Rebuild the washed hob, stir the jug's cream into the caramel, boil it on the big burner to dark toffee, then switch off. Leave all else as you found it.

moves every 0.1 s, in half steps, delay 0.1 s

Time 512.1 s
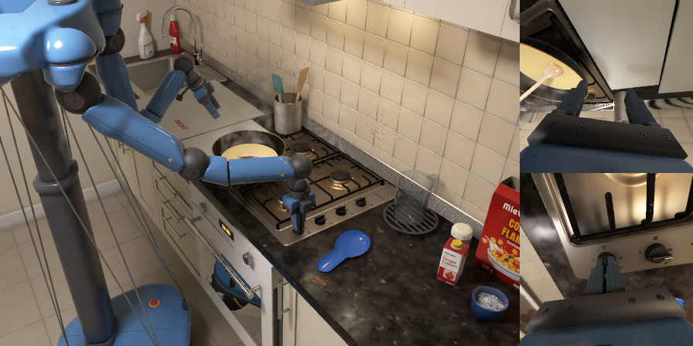C533 R527756572500600500585500553009e448687563 L455721713550587502496500600070e378717667

hold
hold
hold
hold
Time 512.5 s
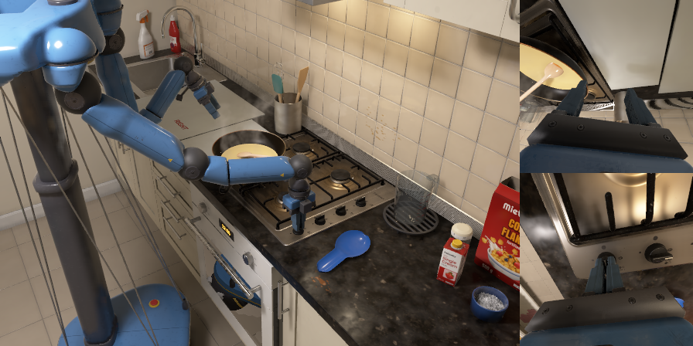C533 R527756572500600500585500553009e448687563 L455721713550587502496500600070e378717667

hold
hold
hold
hold
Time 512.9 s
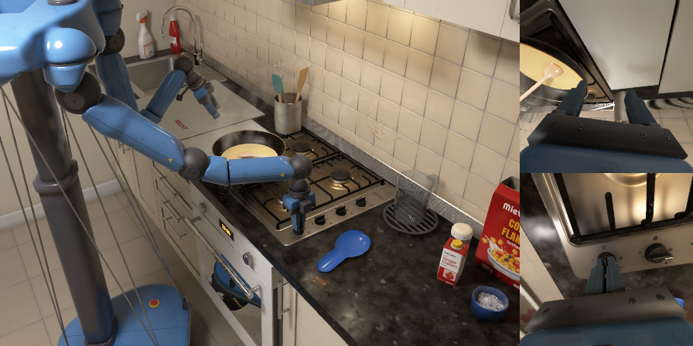C533 R527756572500600500585500553009e448687563 L455721713550587502496500600070e378717667

hold
hold
hold
hold
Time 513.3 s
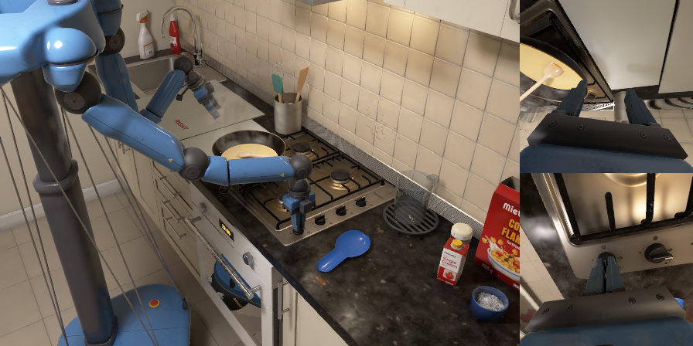C533 R527756572500600500585500553009e448687563 L455721713550587502496500600070e378717667

hold
hold
hold
hold
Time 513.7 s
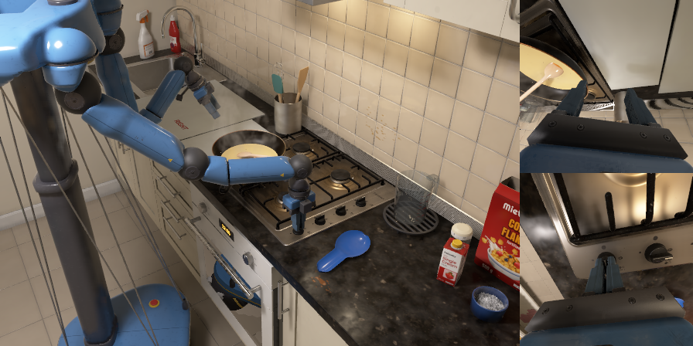C533 R527756572500600500585500553009e448687563 L455721713550587502496500600070e378717667

hold
hold
hold
hold
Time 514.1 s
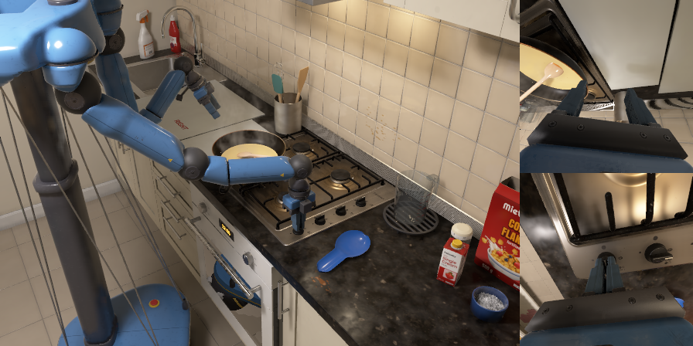C533 R527756572500600500585500553009e448687563 L455721713550587502496500600070e378717667

hold
hold
hold
hold
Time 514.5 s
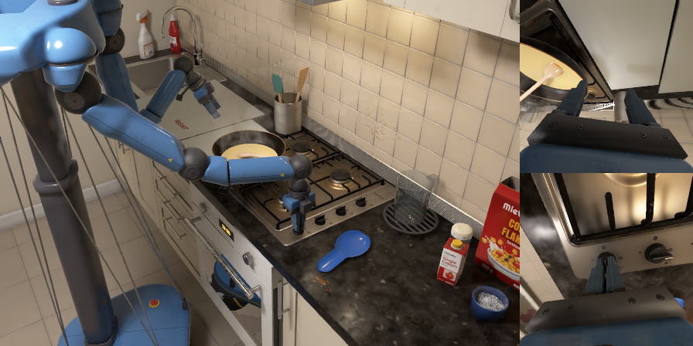C533 R527756572500600500585500553009e448687563 L455721713550587502496500600070e378717667

hold
hold
hold
hold
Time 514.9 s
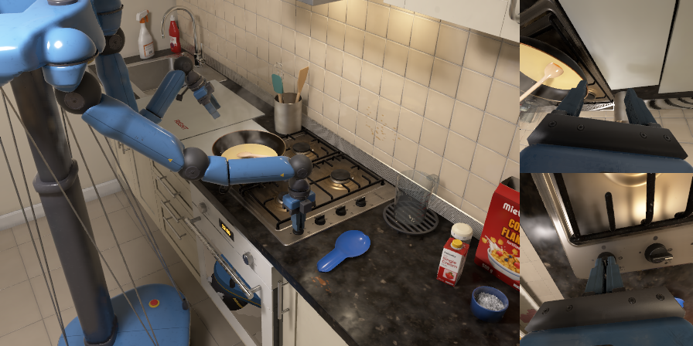C533 R527756572500600500585500553009e448687563 L455721713550587502496500600070e378717667

hold
hold
hold
hold
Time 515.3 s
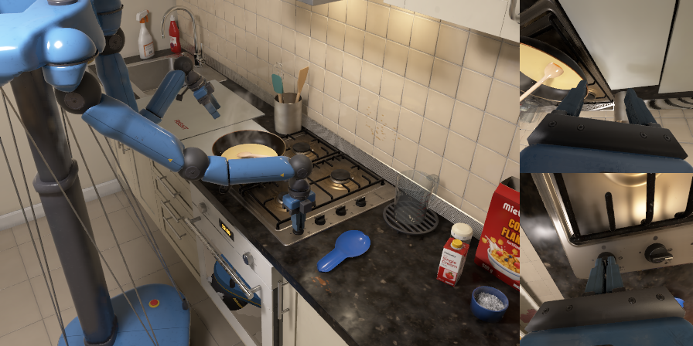C533 R527756572500600500585500553009e448687563 L455721713550587502496500600070e378717667

hold
hold
hold
hold
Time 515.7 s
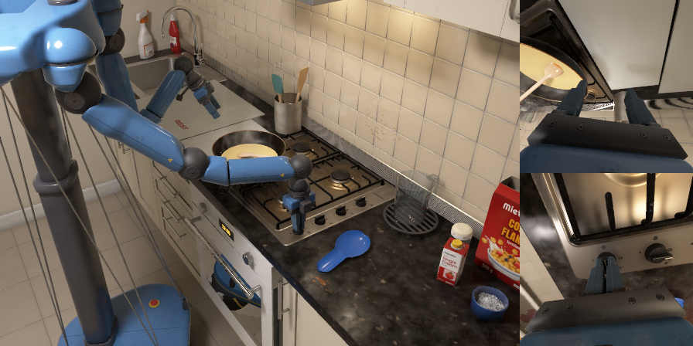C533 R527756572500600500585500553009e448687563 L455721713550587502496500600070e378717667

hold
hold
hold
hold
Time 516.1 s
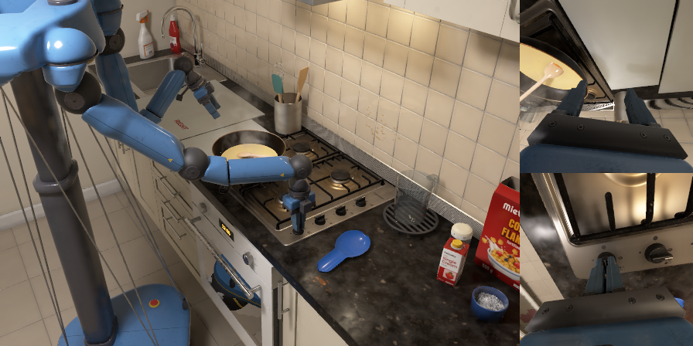C533 R527756572500600500585500553009e448687563 L455721713550587502496500600070e378717667

hold
hold
hold
hold
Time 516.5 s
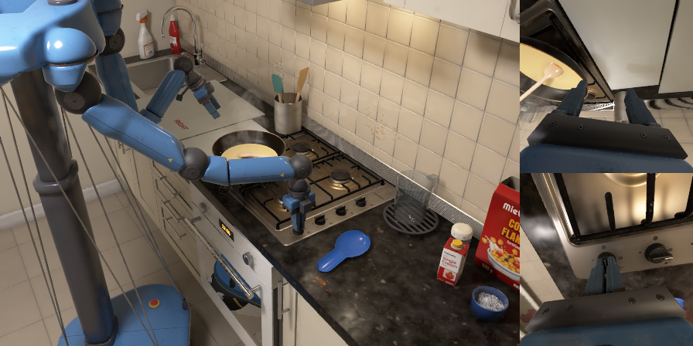C533 R527756572500600500585500553009e448687563 L455721713550587502496500600070e378717667

hold
hold
hold
hold
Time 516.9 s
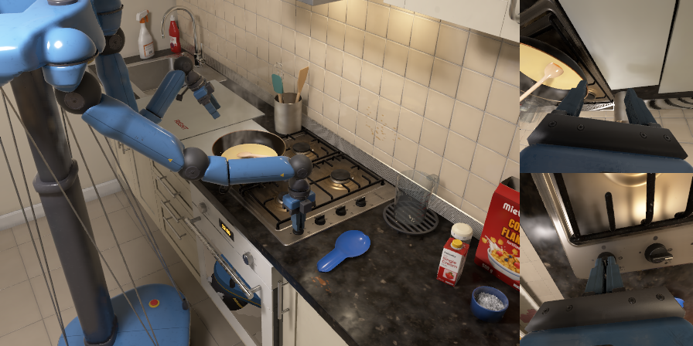C533 R527756572500600500585500553009e448687563 L455721713550587502496500600070e378717667

hold
hold
hold
hold
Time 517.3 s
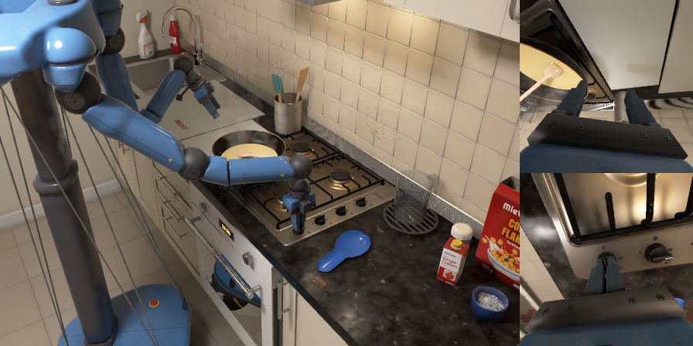C533 R527756572500600500585500553009e448687563 L455721713550587502496500600070e378717667

hold
hold
hold
hold
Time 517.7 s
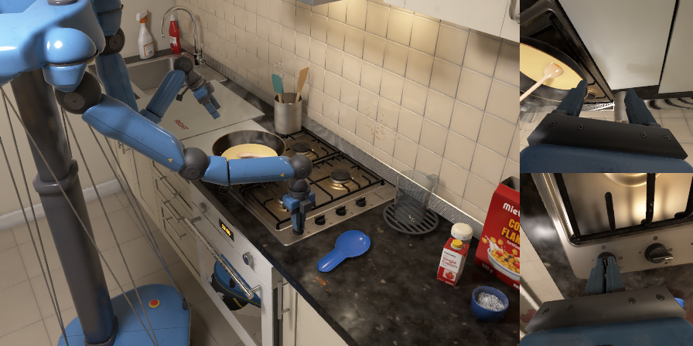C533 R527756572500600500585500553009e448687563 L455721713550587502496500600070e378717667

hold
hold
hold
hold
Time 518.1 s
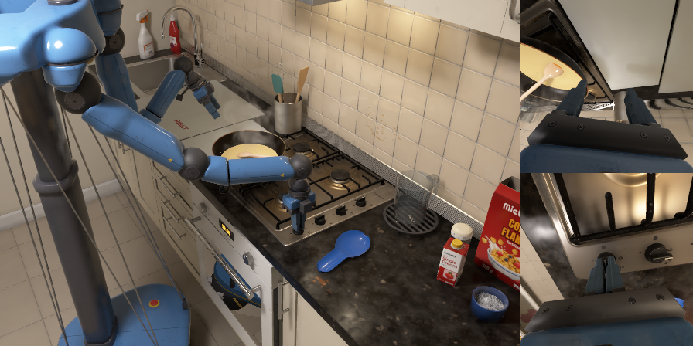C533 R527756572500600500585500553009e448687563 L455721713550587502496500600070e378717667

hold
hold
hold
hold
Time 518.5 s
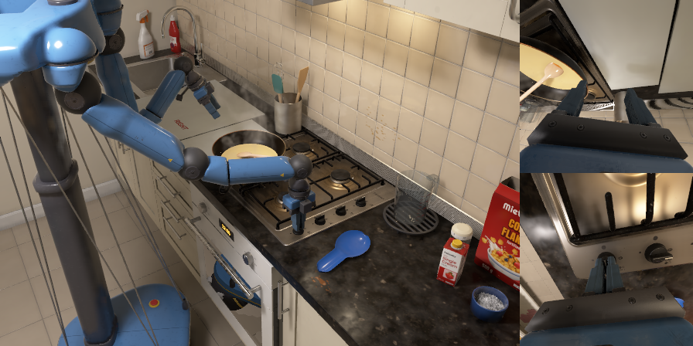C533 R527756572500600500585500553009e448687563 L455721713550587502496500600070e378717667

hold
hold
hold
hold
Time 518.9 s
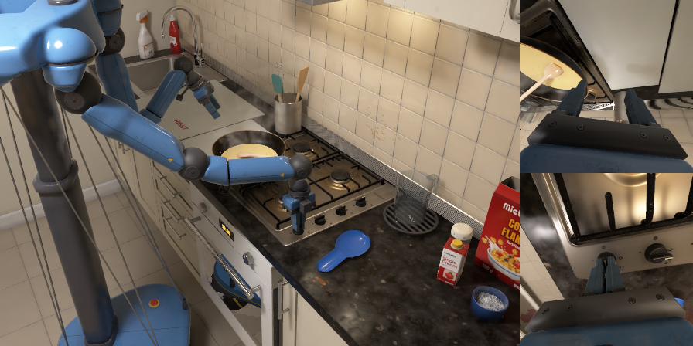C533 R527756572500600500585500553009e448687563 L455721713550587502496500600070e378717667

hold
hold
hold
hold
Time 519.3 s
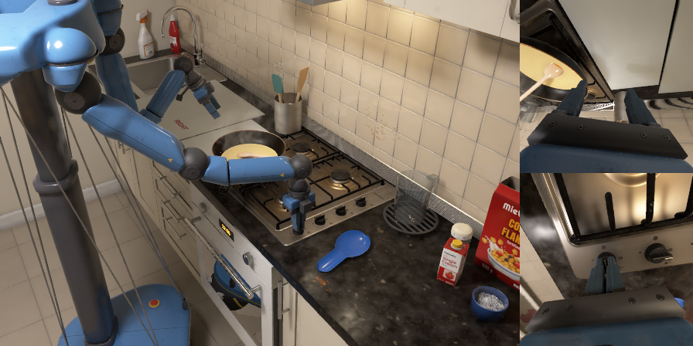C533 R527756572500600500585500553009e448687563 L455721713550587502496500600070e378717667

hold
hold
hold
hold
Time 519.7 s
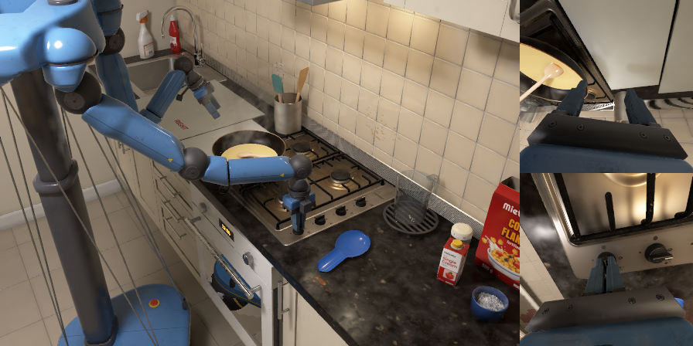C533 R527756572500600500585500553009e448687563 L455721713550587502496500600070e378717667

hold
hold
hold
hold
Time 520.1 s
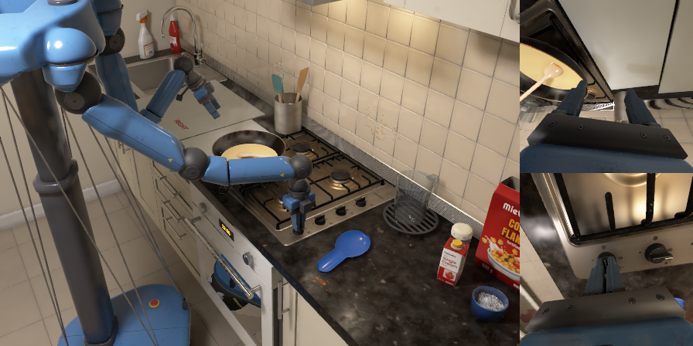C533 R527756572500600500585500553009e448687563 L455721713550587502496500600070e378717667

hold
hold
hold
hold
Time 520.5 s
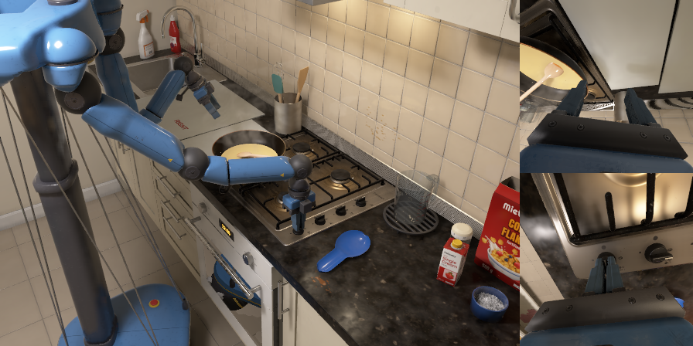C533 R527756572500600500585500553009e448687563 L455721713550587502496500600070e378717667

hold
hold
hold
hold
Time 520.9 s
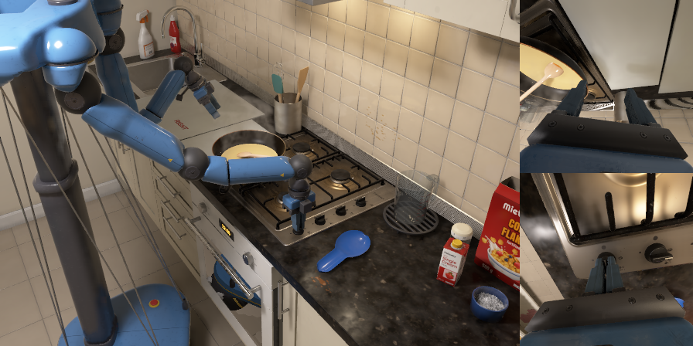C533 R527756572500600500585500553009e448687563 L455721713550587502496500600070e378717667

hold
hold
hold
hold
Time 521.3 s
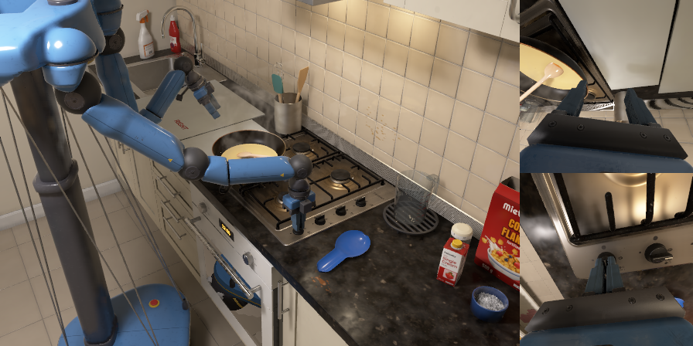C533 R527756572500600500585500553009e448687563 L455721713550587502496500600070e378717667

hold
hold
hold
hold
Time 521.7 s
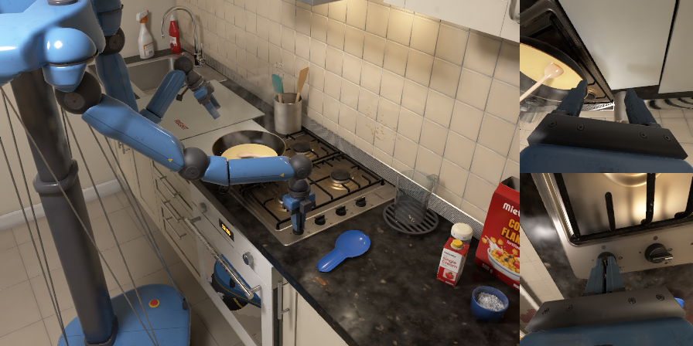C533 R527756572500600500585500553009e448687563 L455721713550587502496500600070e378717667

hold
hold
hold
hold
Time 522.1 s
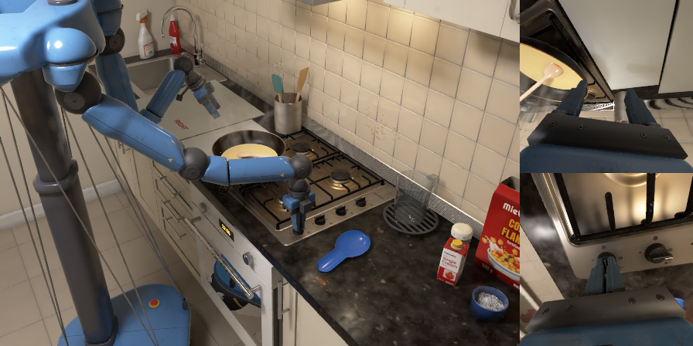C533 R527756572500600500585500553009e448687563 L455721713550587502496500600070e378717667

hold
hold
hold
hold
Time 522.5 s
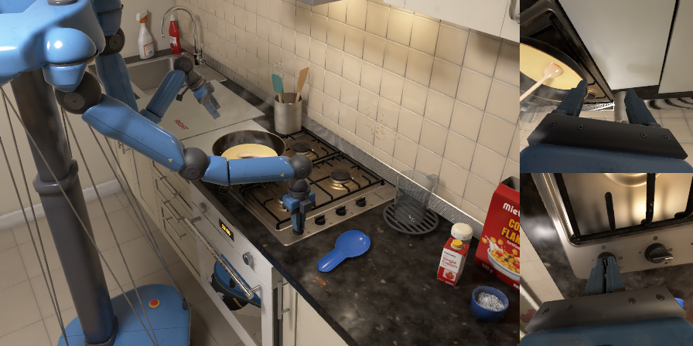C533 R527756572500600500585500553009e448687563 L455721713550587502496500600070e378717667

hold
hold
hold
hold
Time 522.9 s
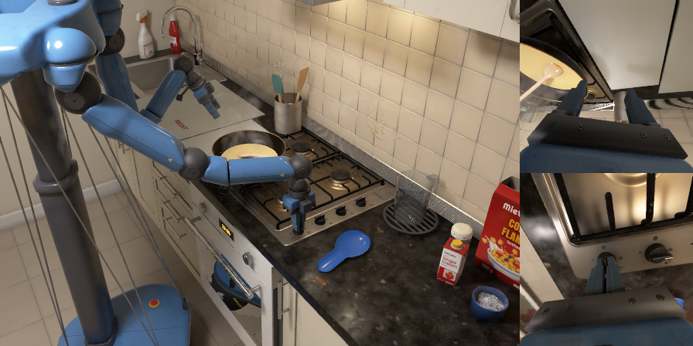C533 R527756572500600500585500553009e448687563 L455721713550587502496500600070e378717667

hold
hold
hold
hold
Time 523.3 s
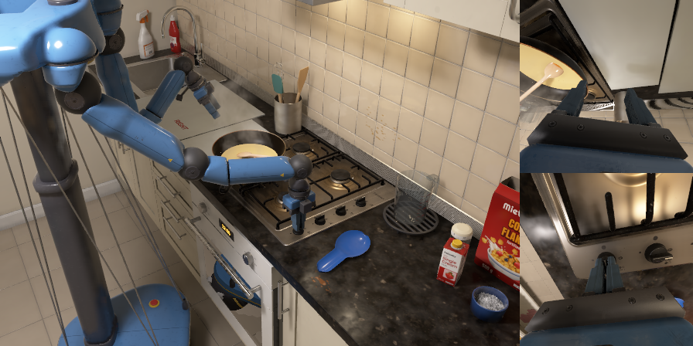C533 R527756572500600500585500553009e448687563 L455721713550587502496500600070e378717667

hold
hold
hold
hold
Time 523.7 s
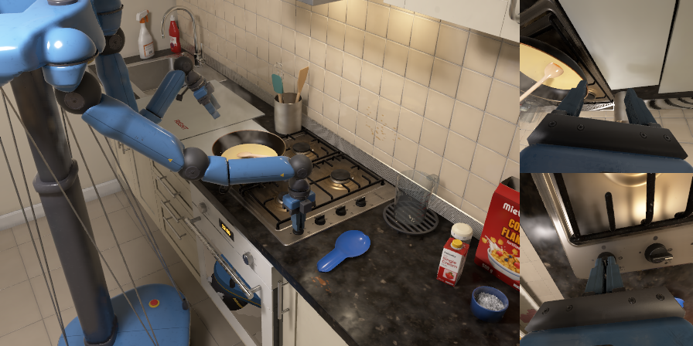C533 R527756572500600500585500553009e448687563 L455721713550587502496500600070e378717667

hold
hold
hold
hold
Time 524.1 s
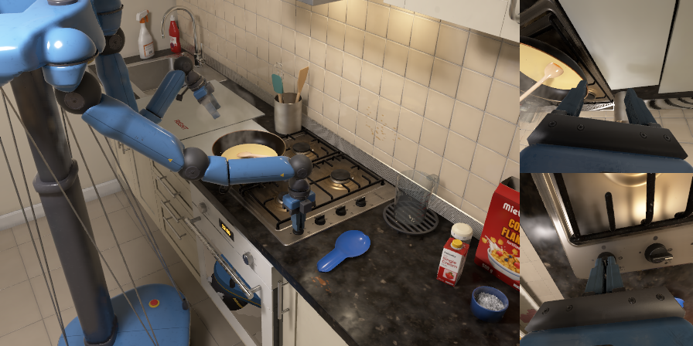C533 R527756572500600500585500553009e448687563 L455721713550587502496500600070e378717667

hold
hold
hold
hold
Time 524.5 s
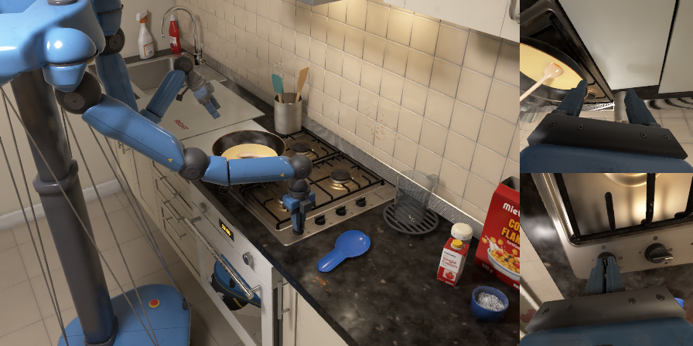C533 R527756572500600500585500553009e448687563 L455721713550587502496500600070e378717667

hold
hold
hold
hold
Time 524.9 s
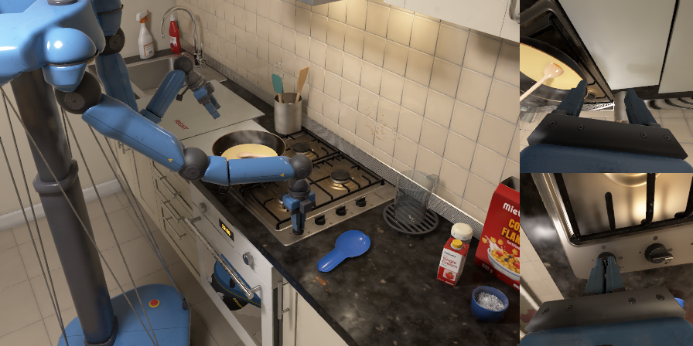C533 R527756572500600500585500553009e448687563 L455721713550587502496500600070e378717667

hold
hold
hold
hold
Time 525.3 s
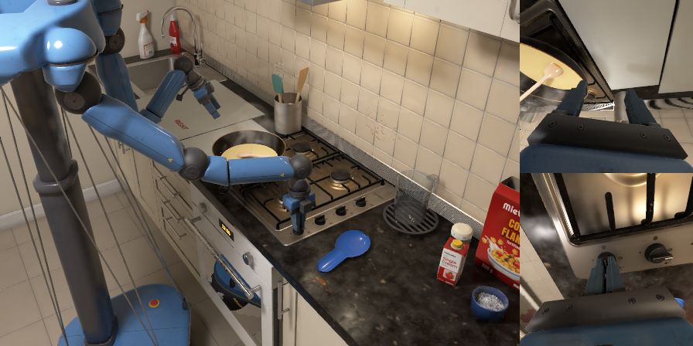C533 R527756572500600500585500553009e448687563 L455721713550587502496500600070e378717667

hold
hold
hold
hold
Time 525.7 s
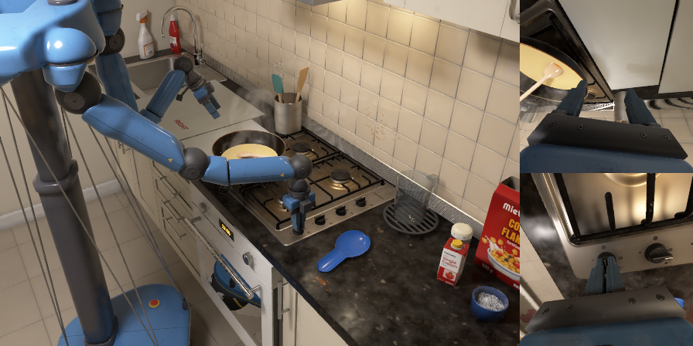C533 R527756572500600500585500553009e448687563 L455721713550587502496500600070e378717667

hold
hold
hold
hold
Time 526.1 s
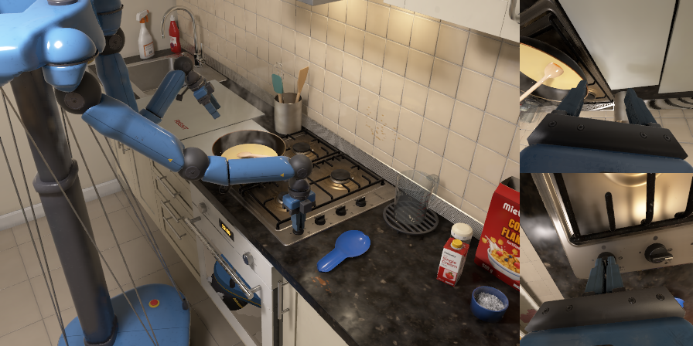C533 R527756572500600500585500553009e448687563 L455721713550587502496500600070e378717667

hold
hold
hold
hold
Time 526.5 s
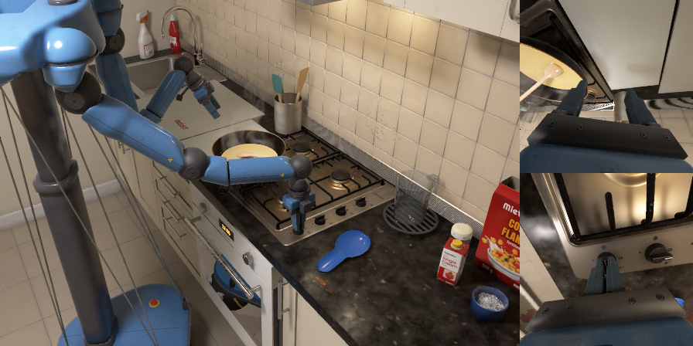C533 R527756572500600500585500553009e448687563 L455721713550587502496500600070e378717667

hold
hold
hold
hold
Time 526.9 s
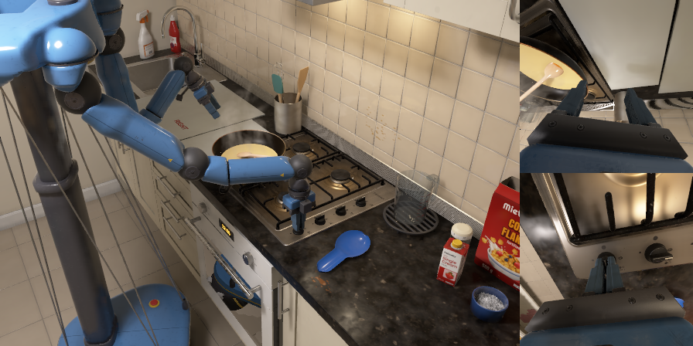C533 R527756572500600500585500553009e448687563 L455721713550587502496500600070e378717667

hold
hold
hold
hold
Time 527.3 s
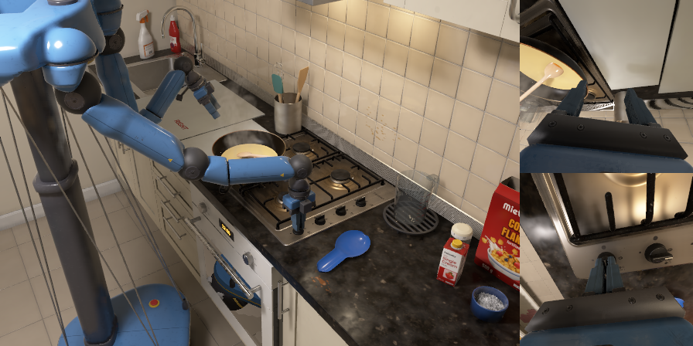C533 R527756572500600500585500553009e448687563 L455721713550587502496500600070e378717667

hold
hold
hold
hold
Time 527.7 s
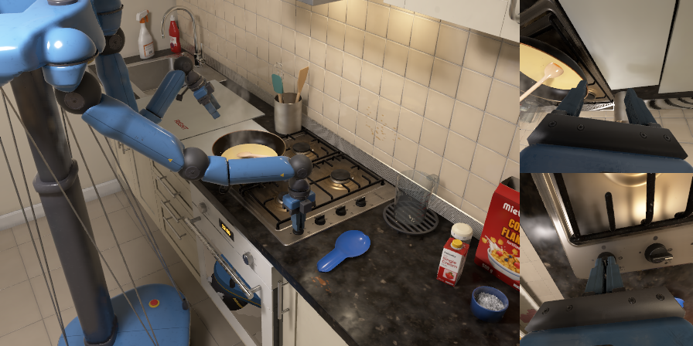C533 R527756572500600500585500553009e448687563 L455721713550587502496500600070e378717667

hold
hold
hold
hold
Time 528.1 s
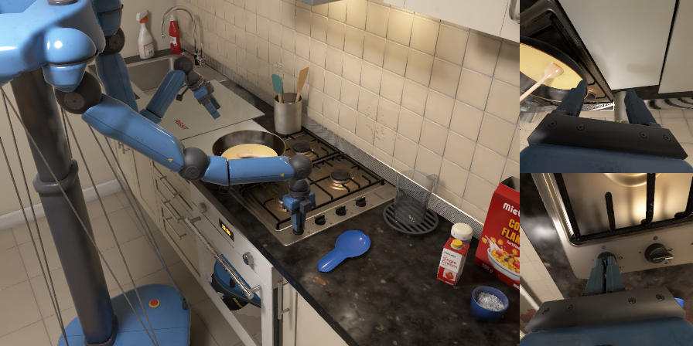C533 R527756572500600500585500553009e448687563 L455721713550587502496500600070e378717667

hold
hold
hold
hold
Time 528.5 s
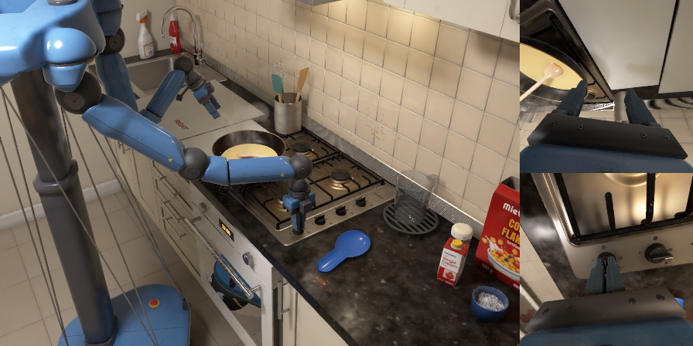C533 R527756572500600500585500553009e448687563 L455721713550587502496500600070e378717667

hold
hold
hold
hold
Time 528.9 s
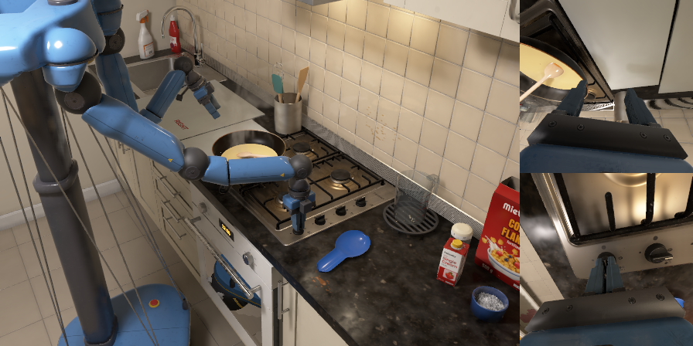C533 R527756572500600500585500553009e448687563 L455721713550587502496500600070e378717667

hold
hold
hold
hold
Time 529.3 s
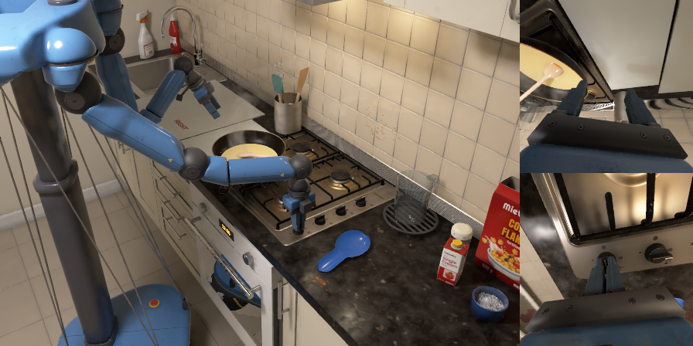C533 R527756572500600500585500553009e448687563 L455721713550587502496500600070e378717667

hold
hold
hold
hold
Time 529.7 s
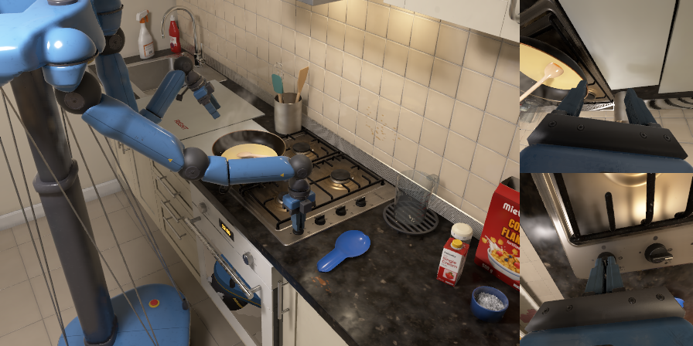C533 R527756572500600500585500553009e448687563 L455721713550587502496500600070e378717667

hold
hold
hold
hold
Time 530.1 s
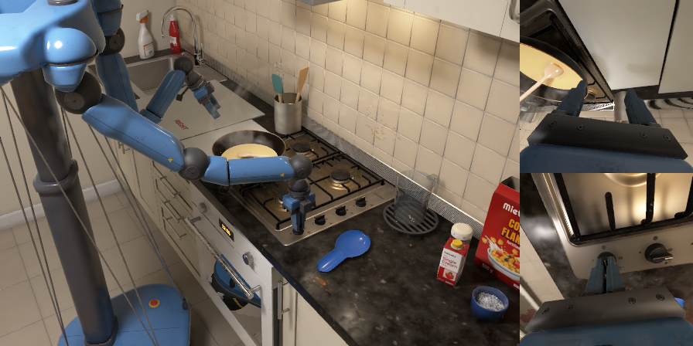C533 R527756572500600500585500553009e448687563 L455721713550587502496500600070e378717667

hold
hold
hold
hold
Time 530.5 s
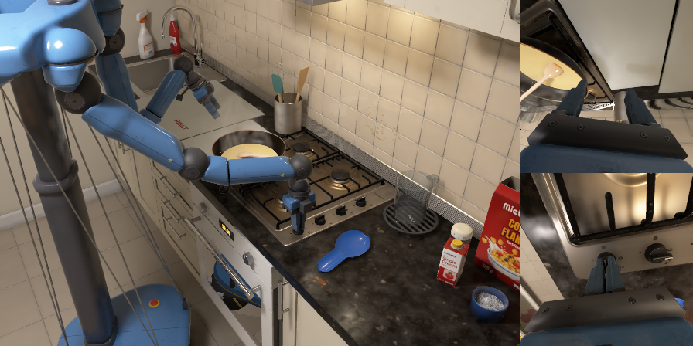C533 R527756572500600500585500553009e448687563 L455721713550587502496500600070e378717667

hold
hold
hold
hold
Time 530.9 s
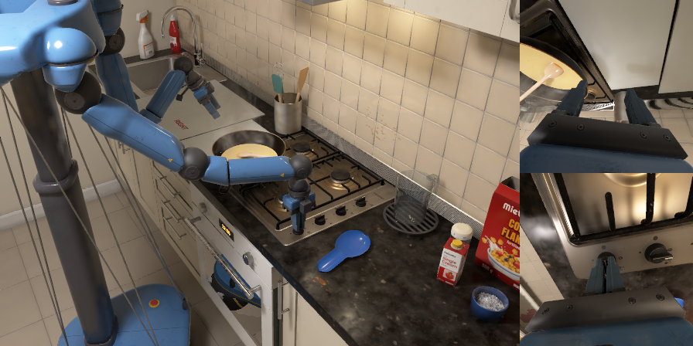C533 R527756572500600500585500553009e448687563 L455721713550587502496500600070e378717667

hold
hold
hold
hold
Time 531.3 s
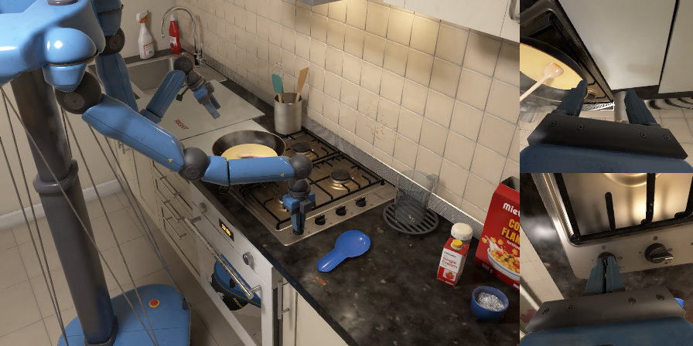C533 R527756572500600500585500553009e448687563 L455721713550587502496500600070e378717667

hold
hold
hold
hold
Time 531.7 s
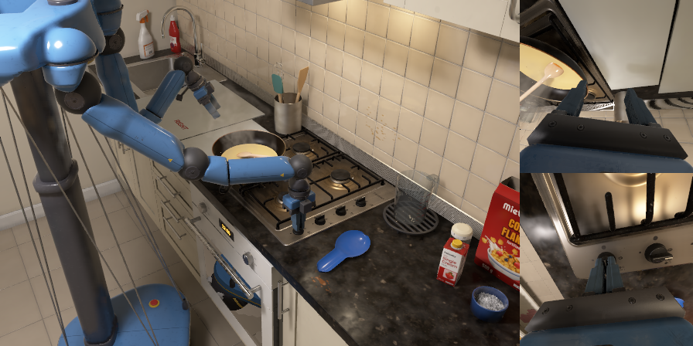C533 R527756572500600500585500553009e448687563 L455721713550587502496500600070e378717667

hold
hold
hold
hold
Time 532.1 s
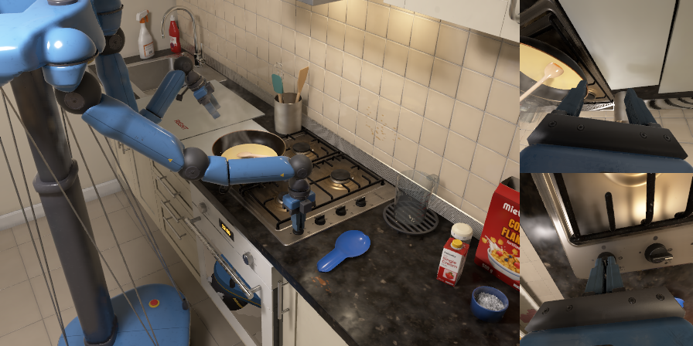C533 R527756572500600500585500553009e448687563 L455721713550587502496500600070e378717667

hold
hold
hold
hold
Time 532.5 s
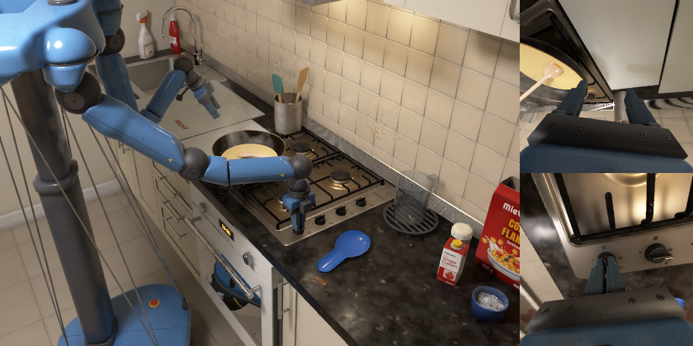C533 R527756572500600500585500553009e448687563 L455721713550587502496500600070e378717667

hold
hold
hold
hold
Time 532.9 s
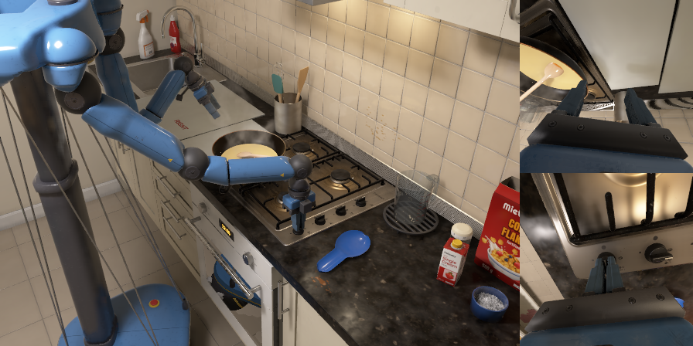C533 R527756572500600500585500553009e448687563 L455721713550587502496500600070e378717667

hold
hold
hold
hold
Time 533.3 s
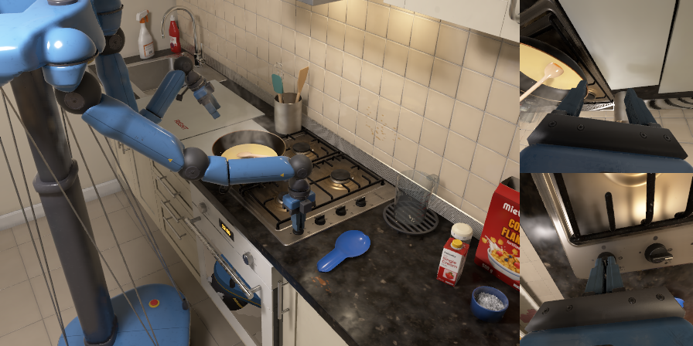C533 R527756572500600500585500553009e448687563 L455721713550587502496500600070e378717667

hold
hold
hold
hold
